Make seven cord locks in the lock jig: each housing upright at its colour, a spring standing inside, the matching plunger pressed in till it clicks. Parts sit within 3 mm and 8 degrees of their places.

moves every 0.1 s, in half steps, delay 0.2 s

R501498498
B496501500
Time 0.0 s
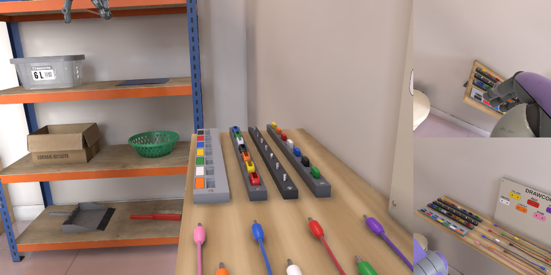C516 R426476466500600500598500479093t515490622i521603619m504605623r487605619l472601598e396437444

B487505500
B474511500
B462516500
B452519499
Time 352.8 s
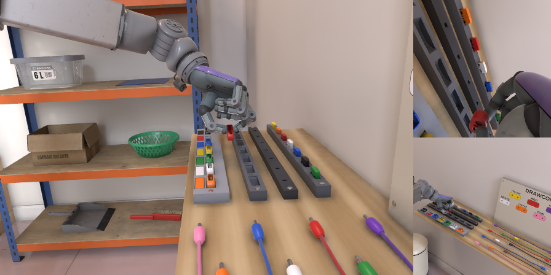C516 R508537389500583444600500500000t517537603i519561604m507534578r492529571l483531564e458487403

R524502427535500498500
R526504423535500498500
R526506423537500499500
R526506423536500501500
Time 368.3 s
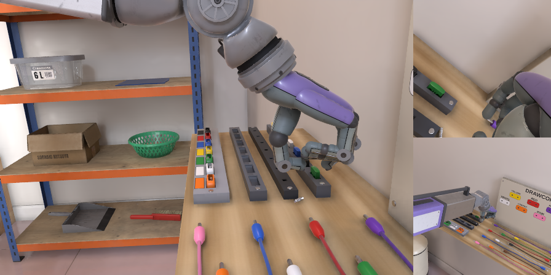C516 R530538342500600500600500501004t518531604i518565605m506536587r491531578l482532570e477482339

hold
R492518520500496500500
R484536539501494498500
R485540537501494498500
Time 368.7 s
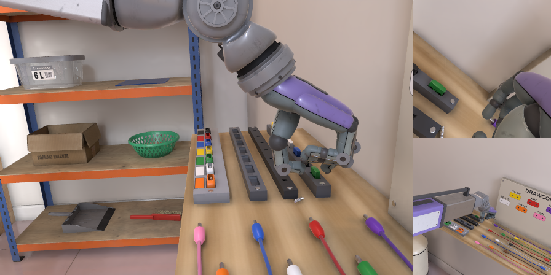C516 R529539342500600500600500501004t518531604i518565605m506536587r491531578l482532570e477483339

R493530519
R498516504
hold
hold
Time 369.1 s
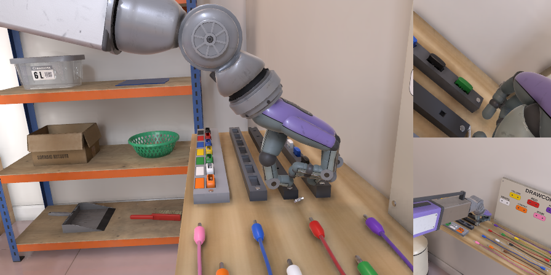C516 R527546348500600500600500504004t518531604i518565605m506536587r491531578l482532570e475489344

hold
R498500499
R498504499
R498508499
R498510499
R498510499
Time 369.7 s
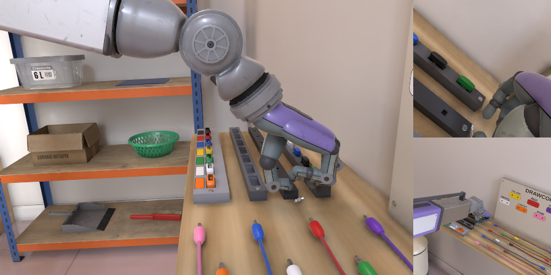C516 R527547348500600500600500504004t518531604i518565605m506536587r491531578l482532570e475490344

R498510499
R499510497
R499506497
R498504499
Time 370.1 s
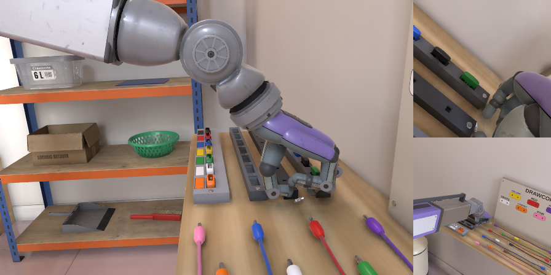C516 R527550348500600500600500504004t518531604i518565605m506536587r491531578l482532570e475492344

R496502498
R496502498
R498502499
R498502499
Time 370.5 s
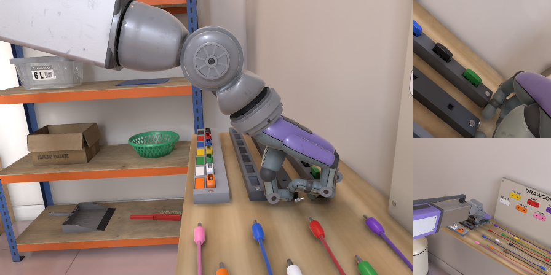C516 R528551348500600500600500504004t518531604i518565605m506536587r491531578l482532570e476493344

R498504499
R498498499
hold
hold
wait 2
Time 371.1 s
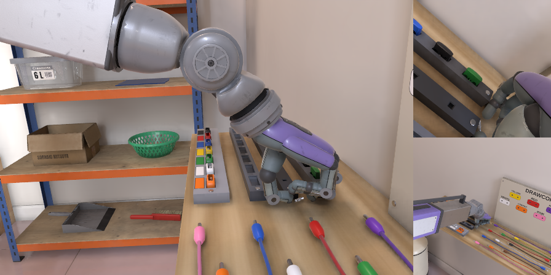C516 R527551348500600500600500504004t518531604i518565605m506536587r491531578l482532570e476494344

Ri500501500
hold
R499498497i499501500
R502498496
hold
R502496496
R502496496
R503496495
hold
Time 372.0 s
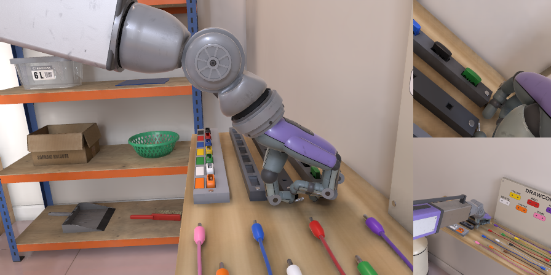C516 R528551348500600500600500504005t518531604i518565605m506536587r491531578l482532570e476494343

Ri500499500
R498498499
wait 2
R496498500500496500500
R495498502500490500500
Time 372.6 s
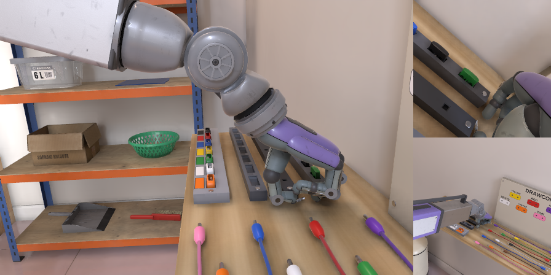C516 R529551347500600500600500504005t518531604i518565605m506536587r491531578l482532570e477493343

R493498501500486500500
R493498501499486502500
R490498502499488502500
R490498502
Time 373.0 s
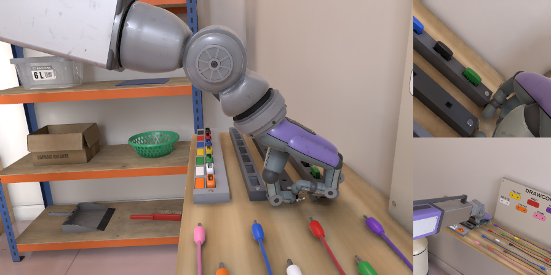C516 R528551348500600500600500509004t518531604i518565605m506536587r491531578l482532570e476493342

R491498500
R491498500
R493498501
R491498500
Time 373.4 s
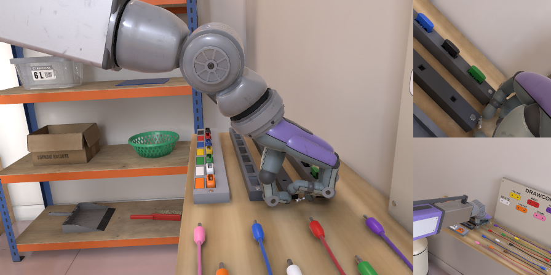C516 R527551348499600500599501514005t518531604i518565605m506536587r491531578l482532570e476493341

R491498500
R491498500
R493498501
R494498499
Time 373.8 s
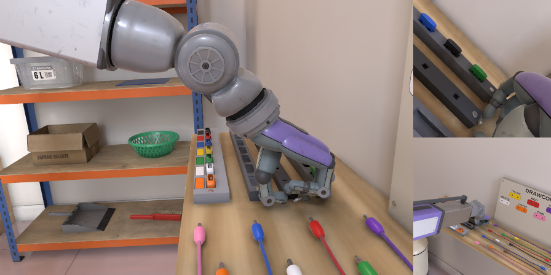C516 R525551348499600500599501514005t518531604i518565605m506536587r491531578l482532570e474493341

R494498499
R492498498
R492498498
R492500498
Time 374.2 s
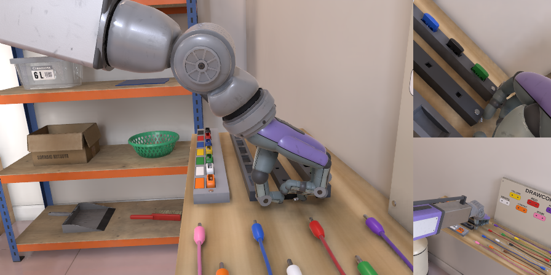C516 R524551348499600500599501515005t518531604i518565605m506536587r491531578l482532570e473493341

R494500499
hold
hold
hold
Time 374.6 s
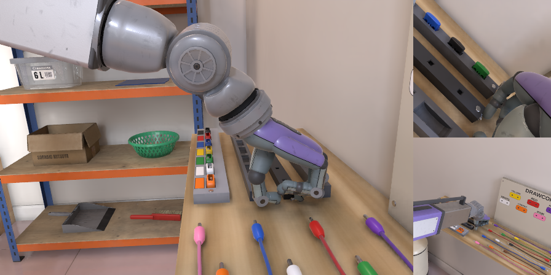C516 R523551348499600500599501514005t518531604i518565605m506536587r491531578l482532570e472493341

R496498500
R493500501
R493500501
R493498501
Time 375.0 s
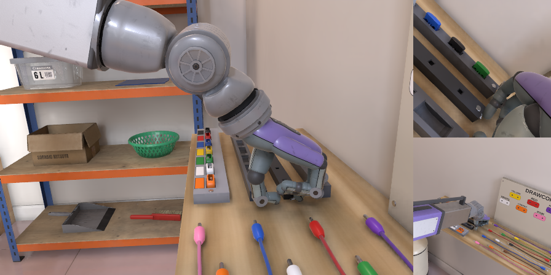C516 R523551348499600500599501514004t518531604i518565605m506536587r491531578l482532570e472493341

R491500500
R491500500
R491500500
R491498500
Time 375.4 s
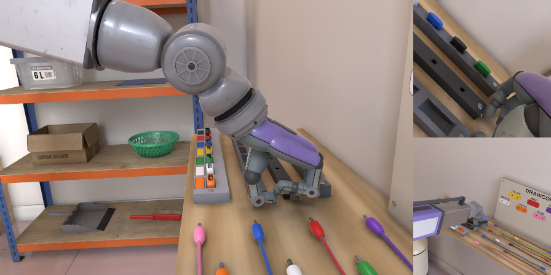C516 R522551348499600500599501514005t518531604i518565605m506536587r491531578l482532570e471493341

R491500500
R491500500
R493500501
R493498501
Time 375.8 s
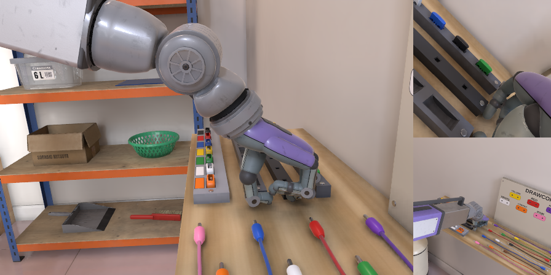C516 R520551348499600500599501514005t518531604i518565605m506536587r491531578l482532570e470493341

R493498501i500500501
hold
hold
hold
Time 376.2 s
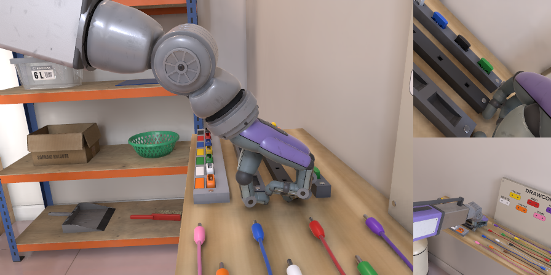C516 R519551348499600500599501514005t518531604i518565605m506536587r491531578l482532570e469493341

hold
R497488496
R499480493500502500500
R503476490501512507500i500500499
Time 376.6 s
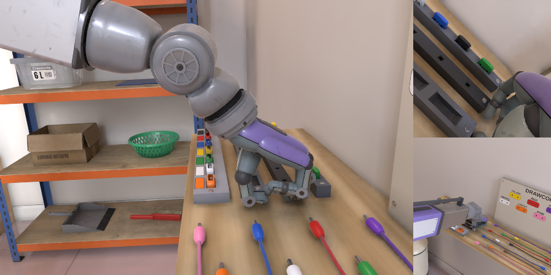C516 R519551348499600500599501514005t518531604i518565606m506536587r491531578l482532570e468493341

R507476490502524514500
R510476489499532520500
R511478488499532520500
R513482484501530521500
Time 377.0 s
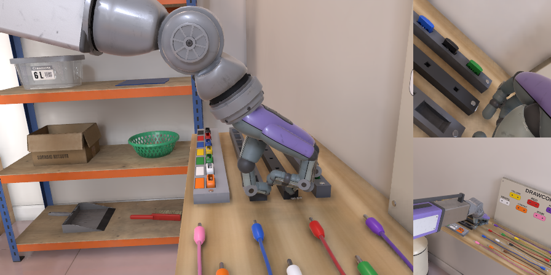C516 R520547346493600501600507504005t518531604i518565605m506536587r491531578l482532570e471489342

R514488482505526521500
R515492481506526523500
R516492479506526523500
R516492479504524522500
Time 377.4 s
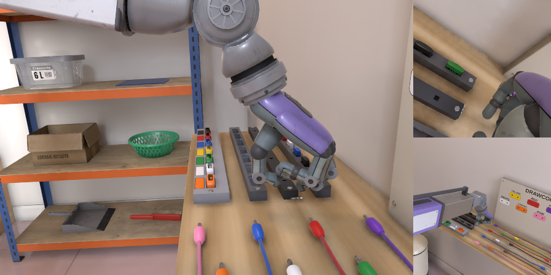C516 R522544344481598504597519486005t518531604i518565605m506536587r491531578l482532570e479484343

R516492479505524521500
R516492479507524522500
R515492481505524521500
R509496487504516513500
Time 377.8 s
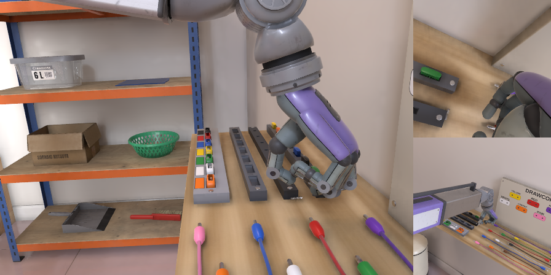C516 R525543340466593513588536469005t518531604i518565605m506536587r491531578l482532570e490481340

R503498495502506505500
hold
hold
R494498524t500496500i500503500
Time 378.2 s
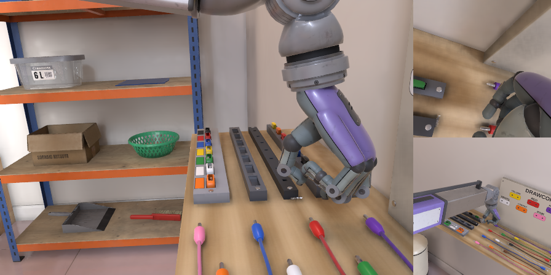C516 R527542338460590519582544463005t518531604i518565605m506536587r491531578l482532570e498480337

R492498550
R491496565
R492496563
R494506542
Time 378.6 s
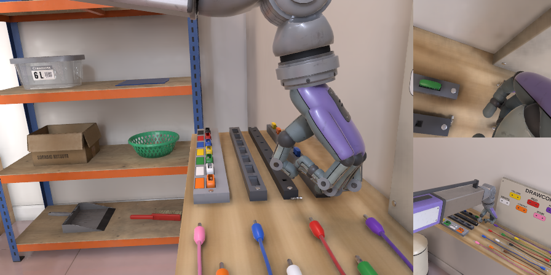C516 R526542345460590518582544463009t518528604i518568605m506536587r491531578l482532570e497480341

R496514521
R497512505
hold
R498498499
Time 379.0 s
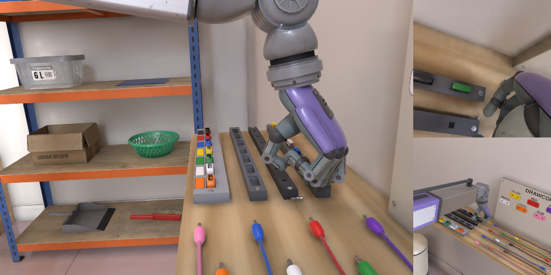C516 R525544352460590518582544463010t518527604i518568605m506536587r491531578l482532570e496482349

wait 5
R498500499
R498504499
R498508499
R498510499
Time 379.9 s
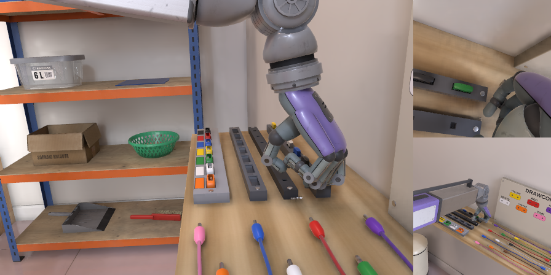C516 R525545352460590518582544463010t518527604i518568605m506536587r491531578l482532570e496482349

R498510499
R498508499
R498506499
hold
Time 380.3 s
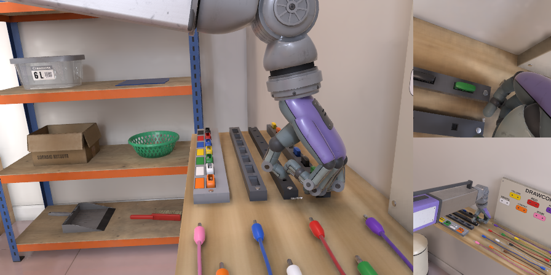C516 R525547352460590518582544463010t518527604i518568605m506536587r491531578l482532570e496484350

R496502498i499501501
R496502498
R498502499
R499502497
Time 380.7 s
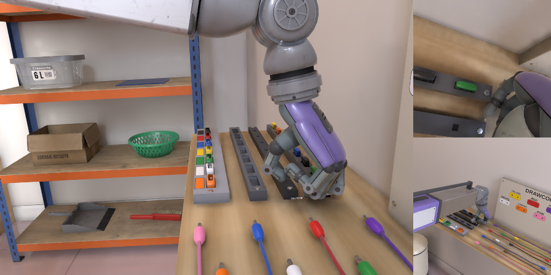C516 R525548352460590518582544463010t518527604i518568605m506536587r491531578l482532570e496485350

R498502499
hold
R498498499
hold
hold
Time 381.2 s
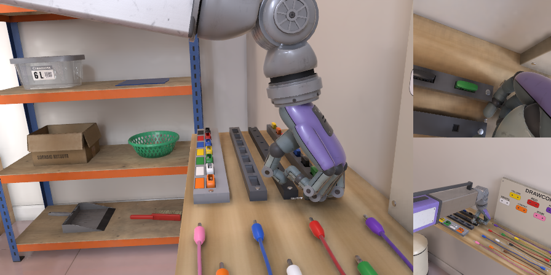C516 R525549352460590518582544463010t518527604i517568605m506536587r491531578l482532570e496486349

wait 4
R496498498
R494498499
R492498498
R492498498
R492498498
R492498498
R492498498
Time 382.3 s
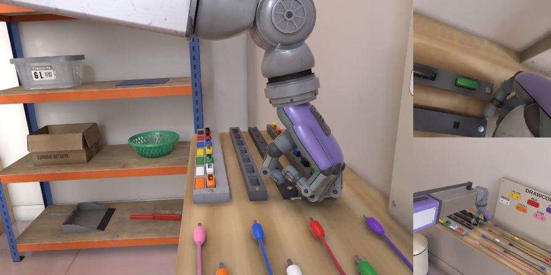C516 R525549352460590518582544463010t518527604i517568605m506536587r491531578l482532570e495486349

R493498496
R493498496
R494498495i500500499
R493498496
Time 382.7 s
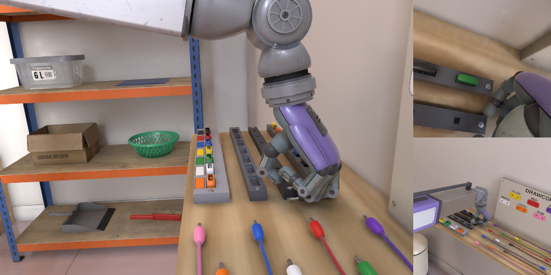C516 R523549352460590518582544463010t518527604i517568605m506536587r491531578l482532570e494486349

R493498496
R493498496
R493498496i500500501
R492496498
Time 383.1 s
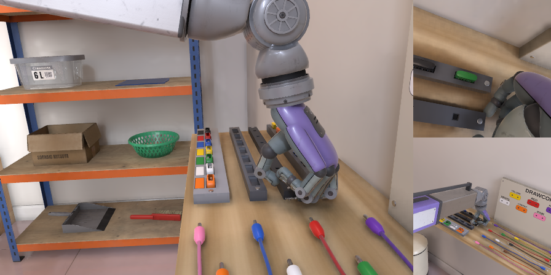C516 R523549351460590518582544463010t518527604i517569605m506536587r491531578l482532570e493486349

R492496498
R491498500
R491498500
R492498498
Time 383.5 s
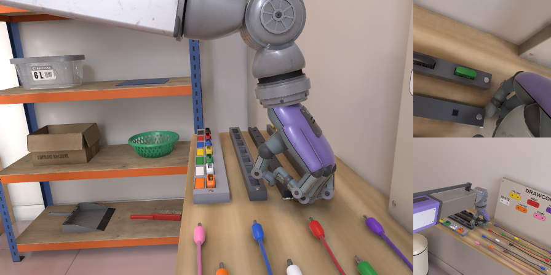C516 R521549351460590518582544463010t518527604i518569605m506536587r491531578l482532570e492486349

hold
hold
R498498499
R496498500
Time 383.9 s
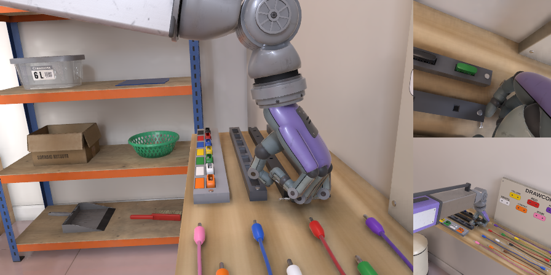C516 R520549351460590518582544463010t518527604i518569605m506536587r491531578l482532570e491486348

hold
R494498499
R494498499i500499499
R492498498
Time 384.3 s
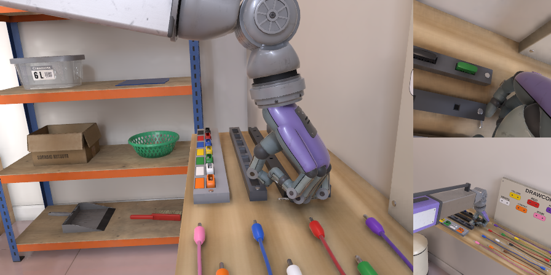C516 R520549351460590518582544463010t518527604i518569605m506536587r491531578l482532570e491486349

R492498498
R492498498
R494498499i500500501
R494498499
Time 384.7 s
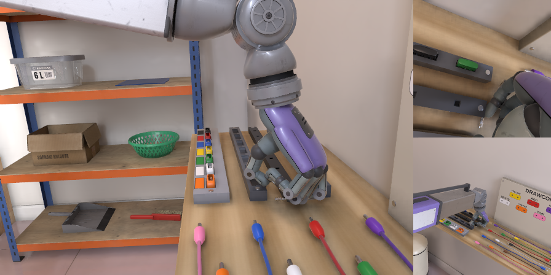C516 R519549351460590518582544463010t518527604i518568605m506536587r491531578l482532570e490486348

hold
hold
R498498499i500501500
hold
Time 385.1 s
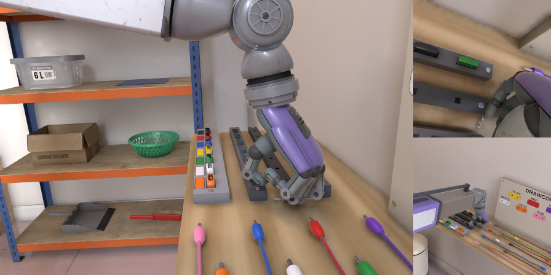C516 R518549351460590518582544463010t518527604i518568605m506536587r491531578l482532570e489486348

R498496499
R499494497
R501490498
R501488498
R501486498
R499480497
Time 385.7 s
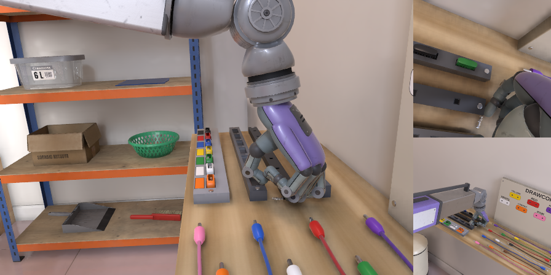C516 R519548351460590518582544463010t518527604i518569605m506536587r491531578l482532570e489485348

R498476495
R497472496
R497474496498504499500
R497482496495516497500
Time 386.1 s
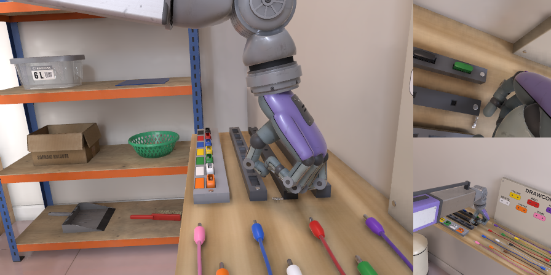C516 R519545351460590518582544463010t518527604i518569605m506536587r491531578l482532570e490482348

R495492497490526493500
R492496498489534492500
R491496500487536491500
R492496498486536493500
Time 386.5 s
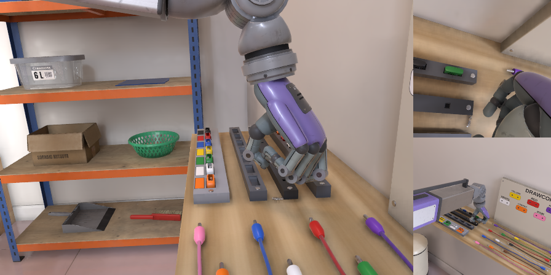C516 R519542350465592519578540451010t518527604i518569605m506536587r491531578l482532570e488480350

R492496498486536493500
R494496499487536491500
R494498499487536491500
R492498498486536493500
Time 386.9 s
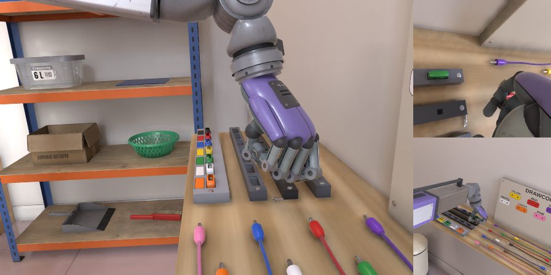C516 R518542350475595518565530430010t518527604i518569605m506536587r491531578l482532570e485480355

R494496499488536494500
R493496501488536494500
R494498499487536491500
R494498499487536491500
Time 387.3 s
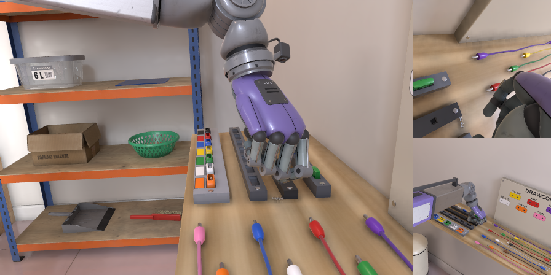C516 R517541350484598515546520414010t518527604i518569605m506536587r491531578l482532570e484481361

R494496499486536493500
R494496499486536493500
R493498501486536493500
R493498501489536492500
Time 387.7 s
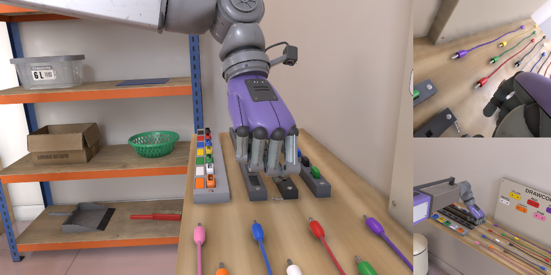C516 R516541350493599508524510404010t518527604i518569605m506536587r491531578l482532570e485483367

R496498500489532492500
R496500498493520496500
R498502499
hold
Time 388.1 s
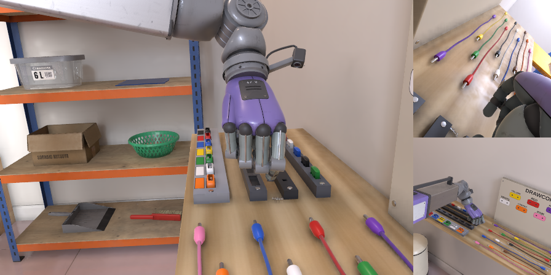C516 R516541350500600501502501400010t518527604i518569605m506536587r491531578l482532570e487485372

R498498499500500500500
hold
R498498499
hold
Rt500504500i500496499
R498494499t500505500i500495499
R506494501
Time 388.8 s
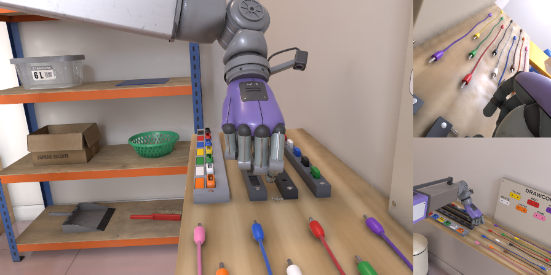C516 R516542350500600500501500400010t518527604i518569605m506536587r491531578l482532570e488486373

R518496505500502500500i501496500
R521504507i501496500
R512514502t500501500
R503524499t500502500
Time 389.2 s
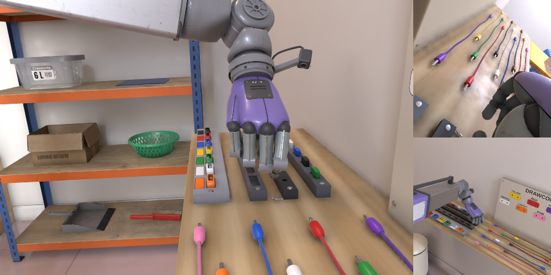C516 R518541351499600500500500400003t518532604i518563605m506536587r491531578l482532570e490485373

R496526498t500500499i500498499
R498518499t500503499i500496498m500499497r500499497l500500498
R498508499t500501500i499500500m500501500r500500499l500500501
Rt500502500i500499499m500500499l500500501
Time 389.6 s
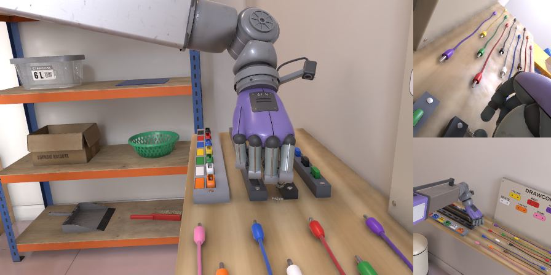C516 R519546351499600500500500400000t518533603i519560604m506536587r491531578l482532570e492489374

Rt500500501i500502501m500501502r500500501
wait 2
R498502499
R498508499
R498510499
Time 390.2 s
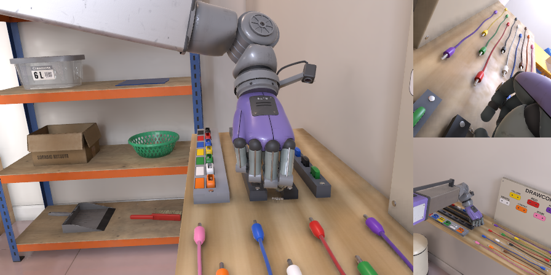C516 R519547351499600500500500400000t518535604i519560604m506537587r491531579l482532570e492490374

R498510499
R498510499
R498510499
R498508499
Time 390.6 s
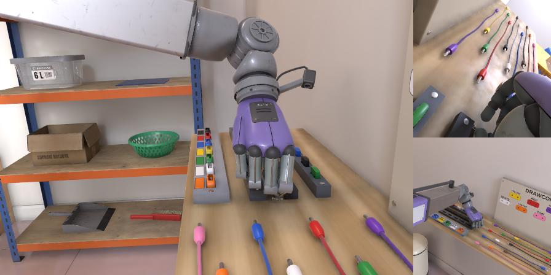C516 R519549351499600500500500400000t518535604i519560604m506537587r491531579l482532570e492492374

R498504499
R498502499
R498502499
R498502499
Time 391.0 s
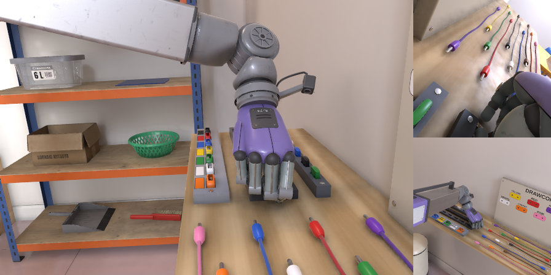C516 R519551351500600500500500400000t518535604i519560604m506537587r491531579l482532570e492494374

R498502499
R498504499
R498498499
Ri499501501
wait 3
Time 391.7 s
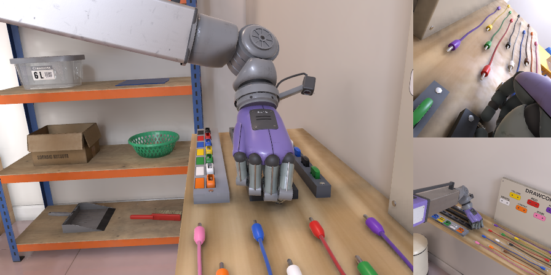C516 R519552351500600500500500400000t518535604i519560604m506537587r491531579l482532570e492494374

hold
Rt500502500i500499500
Rt500505500i501496499
hold
Ri501496499
Rt500502500i500496499
Ri500496499
